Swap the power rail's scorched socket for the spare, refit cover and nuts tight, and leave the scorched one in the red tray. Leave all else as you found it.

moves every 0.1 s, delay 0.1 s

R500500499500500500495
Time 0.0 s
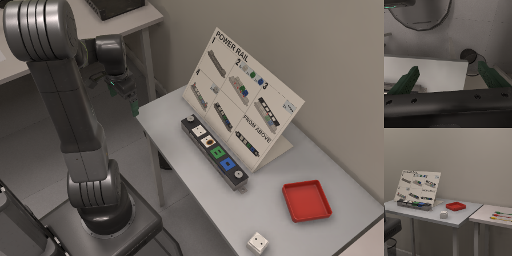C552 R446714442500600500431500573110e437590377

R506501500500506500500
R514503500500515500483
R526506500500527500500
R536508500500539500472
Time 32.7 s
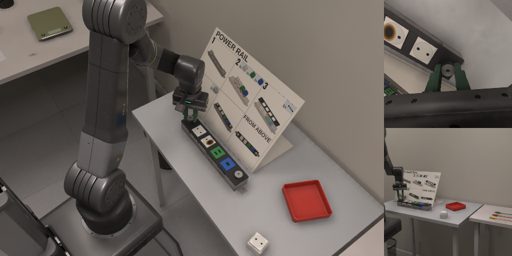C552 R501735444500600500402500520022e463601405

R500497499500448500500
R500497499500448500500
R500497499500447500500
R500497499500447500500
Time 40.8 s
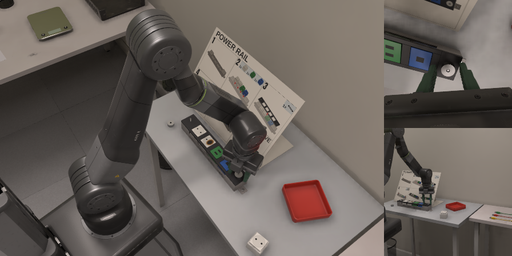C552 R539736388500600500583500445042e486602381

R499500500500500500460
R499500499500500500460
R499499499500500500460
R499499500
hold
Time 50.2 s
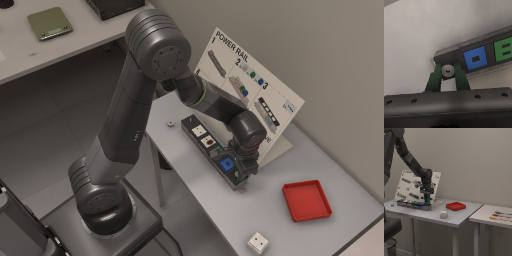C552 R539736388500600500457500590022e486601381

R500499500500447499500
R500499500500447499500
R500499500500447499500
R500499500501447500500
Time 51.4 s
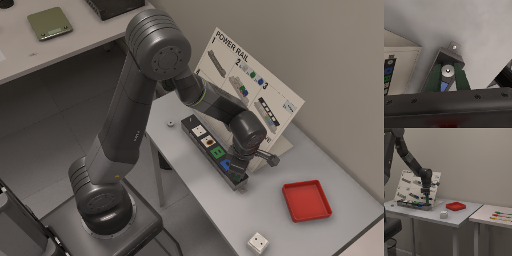C552 R539736388500600500468500405022e486601381

R499500500500458500500
R499500500500470500514
R499500500500483500500
R499500500500492500500
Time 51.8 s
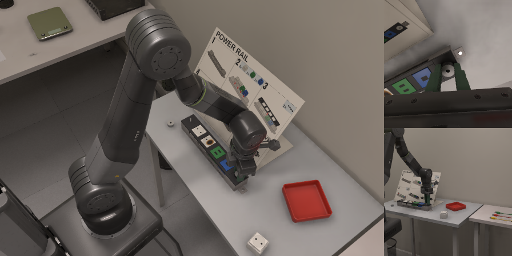C552 R539736388500600500523500403022e486601381

hold
hold
hold
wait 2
R499499500501508500500
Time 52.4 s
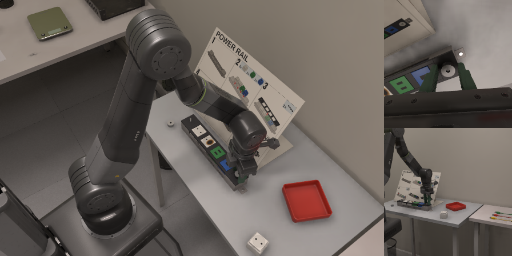C552 R539736388500600500526500404036e486601381

R499499500501518500500
R499499499500533500500
R499499499500546500500
R499499500500551500500
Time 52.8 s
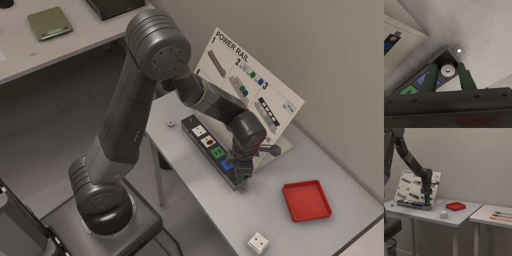C552 R539736388500600500490500400036e486601381

R500499500500552500500
R500500500500553500500
R499500500500553500500
R499499500500553500500
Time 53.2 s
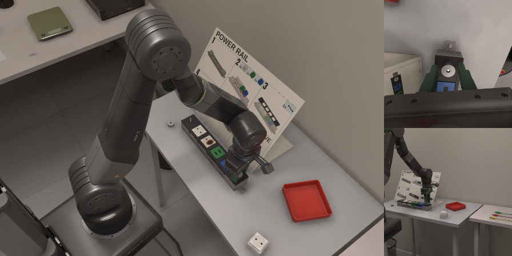C552 R539736388500600501423501437036e486601381

R499499500500553500500
R499499500500553500500
R499500500500553501500
R499500500500553501500
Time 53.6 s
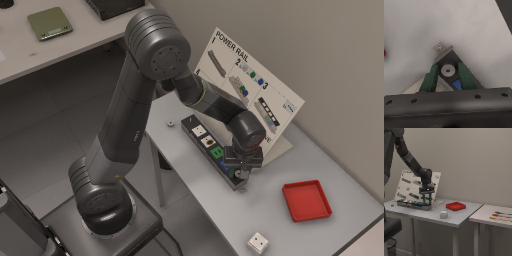C552 R539736388500600500401500510036e485601381

R499500500500553500500
R499499500500553500500
R499499499500553500500
R499499499500553500500
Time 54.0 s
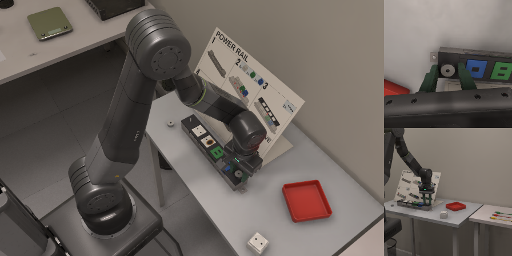C552 R539736388500600500438500578036e485601381

R499499500500552500500
R499499500500552500500
R499500500500553500500
R499500500500553500500
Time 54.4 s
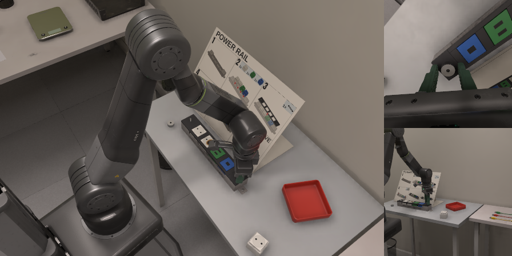C552 R539736388500600500511500599036e485601381

R500500500500553500500
R500499500501553500500
R499499500501553500500
R499499500500553500500
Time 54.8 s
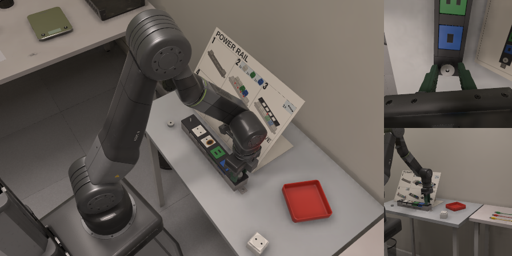C552 R539736388500600501579500562036e486601381

R499500500500553500500
R499500500500553500500
R499499499500551500500
R499499499500541500500
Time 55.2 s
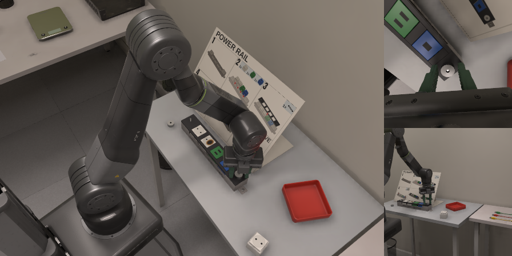C552 R539736388500600500599500487036e486601381

R499499500500530500464
R499500500500518500500
hold
R499499500500502500500
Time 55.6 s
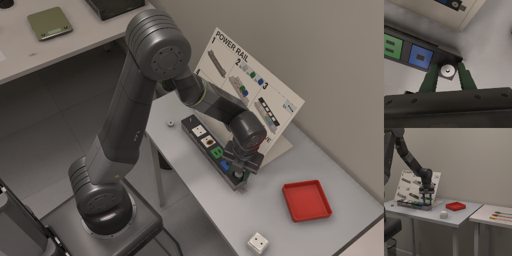C552 R539736388500600500587500451036e486601381

R499499500500499500500
R500499500500492499500
R500498500500483499500
R500498500500468499500
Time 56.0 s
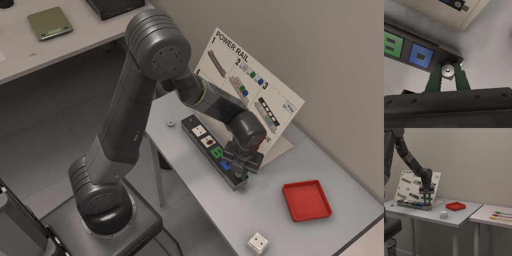C552 R539736388500600500590500457022e486601381

R500498500500454499500
R500498500500448499500
R499498500500447499500
R499498500500447499500
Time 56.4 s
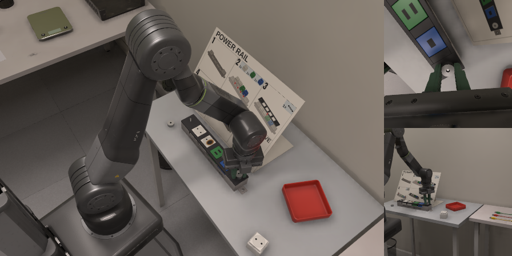C552 R539736388500600500597500523022e486601381

R499499500500447499500
R499499500500447499500
R499499500500447499500
R499499500500448499500
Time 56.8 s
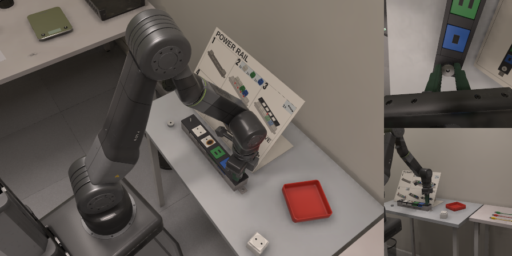C552 R539736388500600500552500586022e486601381

R499499500500448500500
R499499500500447500500
R499499500500447500500
R499499500500447500500
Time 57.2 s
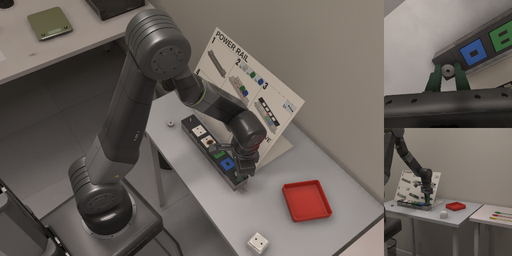C552 R539736388500600500476500597022e485601381

R499499500500447500500
R499499500500447500500
R499499500500447500500
R499499500500447500500
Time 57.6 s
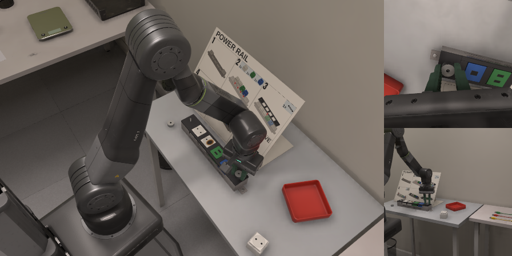C552 R539736388500600500414500551022e485601381

R499499500500447500500
R499499500500447500500
R499499500500447500500
R499499500500447500500
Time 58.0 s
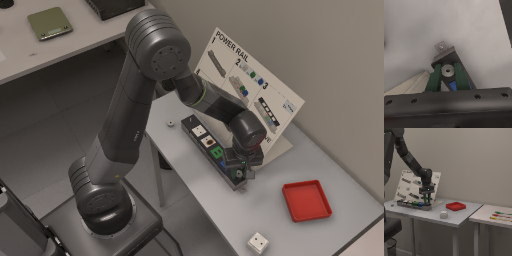C552 R539736388500600500403500475022e485601381

R500499500500447500500
R500499500500447500500
R500499500500447500500
R500499500500447500500
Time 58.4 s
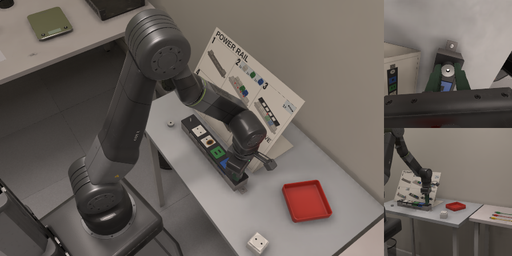C552 R539735388500600500450500413022e485601381

R500499500500449500500
R500499500500458500500
R500499500500470500514
R500499500500483500500
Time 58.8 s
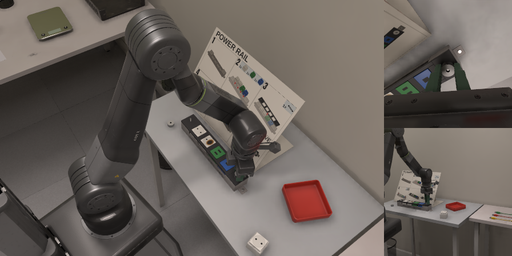C552 R539735388500600500515500401022e485601381

R500499500500492500500
hold
hold
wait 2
R498500500501508500500
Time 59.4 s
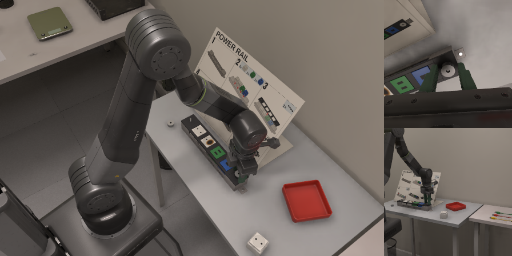C552 R539735388500600500526500404036e485601381

R498500500501518499500
R499499499500533499500
R499499499500546500500
R499499500500552501500
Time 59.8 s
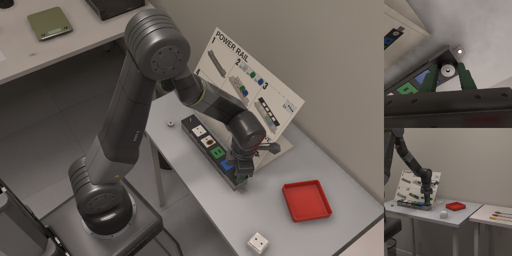C552 R539735388501600500499500400036e485601381

R500500500500553500500
R500500500500553500500
R499499500500553500500
R499499500500553500500
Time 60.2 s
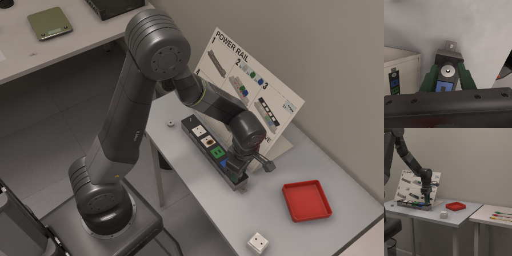C552 R539736388500600500429500430036e485601381

R499499500500553500500
R499500500500553500500
R499500500500552500500
R499499500500552500500
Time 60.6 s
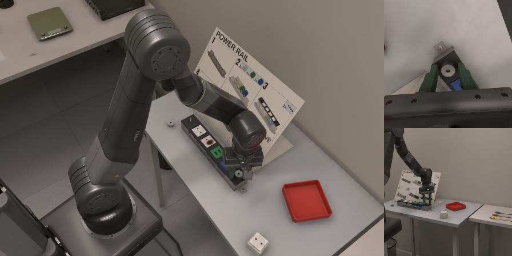C552 R539735388500600500400500501036e485601381

R499499500501553500500
R499499500501553500500
R499500499500553500500
R499499500500553500500
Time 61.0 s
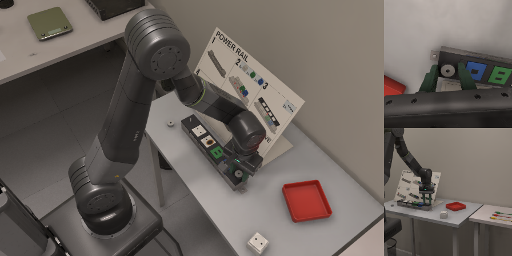C552 R539735388500600500430500572036e485601381

R499499500500553500500
R499499500500553500500
R500500500501553500500
R500500500501553500500
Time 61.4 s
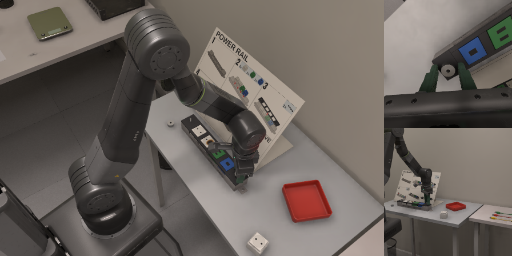C552 R539735388500600500502500600036e485601381

R499500500500553500500
R499499500500553500500
R499499500501551500500
R499499499501542500500
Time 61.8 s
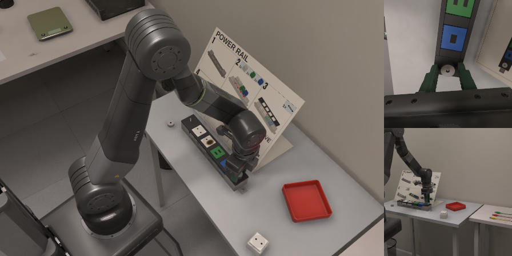C552 R539735388500600500573500569036e485601381

R499500499500530500464
R499500500500517500500
R499499500500507500500
R499499500500502500500
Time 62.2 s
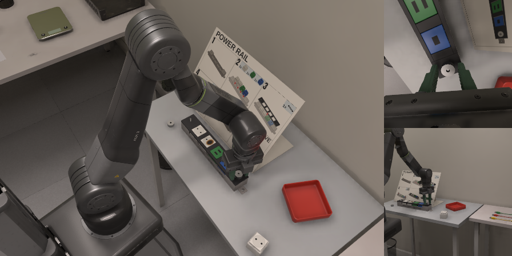C552 R539736388500600500596500528030e485601381

R499499500500499500500
R499499500500492500500
R499498500500483500500
R499498500500468500500
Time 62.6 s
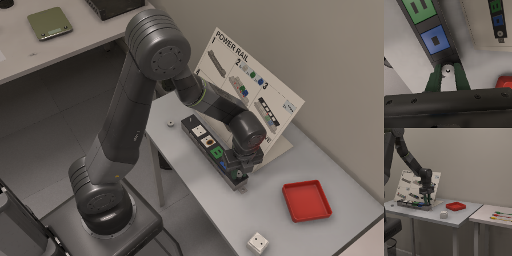C552 R539736388500600500595500531022e485601381

R499498500500454500500
R499498500500448500500
R499498500500447499500
R499498500500447499500
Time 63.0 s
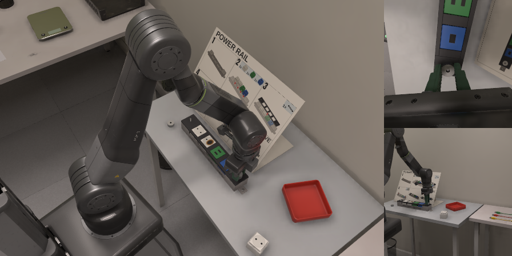C552 R539736388500600500561500580022e485601381

R499498500500447500500
R499498500500447499500
R499498500500447499500
R499498500500447500500
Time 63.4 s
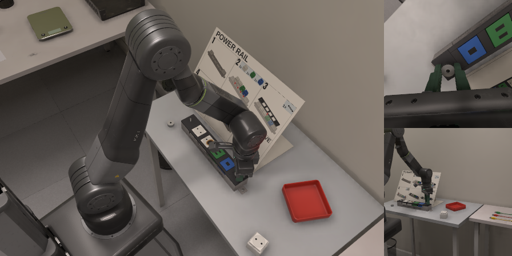C552 R539736388500600500486500599022e485601381

R499498500500447499500
R499498500500447499500
R499498500500447500500
R499498500500447499500
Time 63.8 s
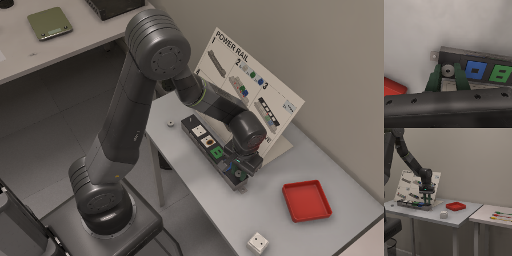C552 R539735388500600500420500560022e485601381

R499498500500447499500
R499499500500447499500
R499499500500447499500
R499499500500447499500
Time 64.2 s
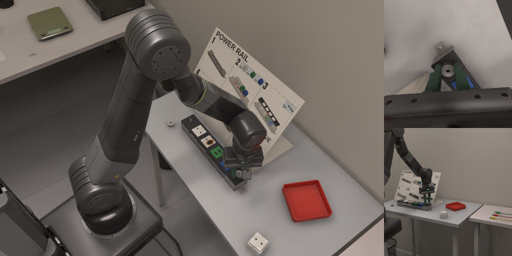C552 R539735388500600500401500485022e485601381

R499499500500447499500
R499499500500447499500
R499499500500447499500
R499499500500447499500
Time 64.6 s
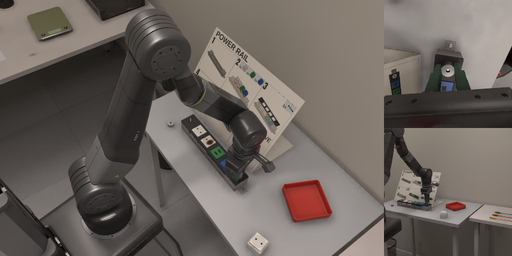C552 R539735388500600500442500419022e485601381

R499499500500449499500
R499499500500458499500
R499499500500470499514
R499499500501483499500
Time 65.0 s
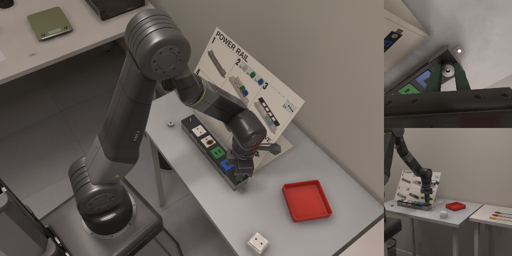C552 R539735388500600500510500401022e485601381

R499499500501493500500
R499499500500498500500
hold
hold
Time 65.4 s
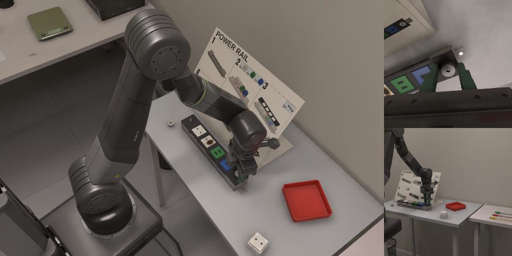C552 R539735388500600500526500403036e485601381

hold
hold
R500499500500508500500
R500499500500518500500
R499500499500532500500
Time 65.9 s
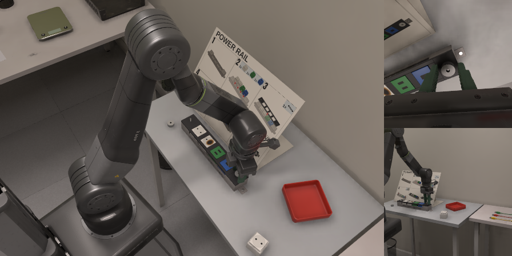C552 R539735388500600500522500402036e485601381

R499500499500545500500
R499499500500552500500
R499499500500553500500
R499499500500553500500
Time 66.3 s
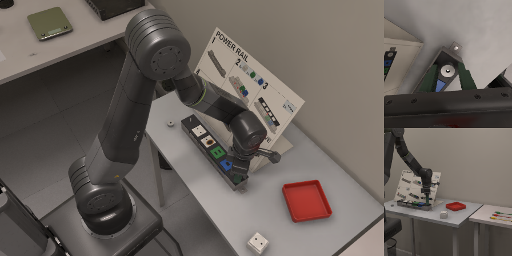C552 R539735388500600500462500408036e485601381

R499500500500553500500
R499499500500553500500
R499499500500553500500
R499499500500553500500
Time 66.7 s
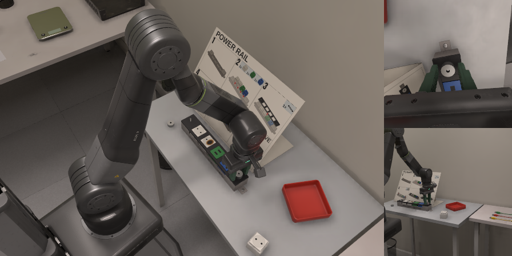C552 R539735388500600500407500462036e485601381

R499500500500553500500
R499500500500553500500
R499499500500552500500
R500499500500552500500
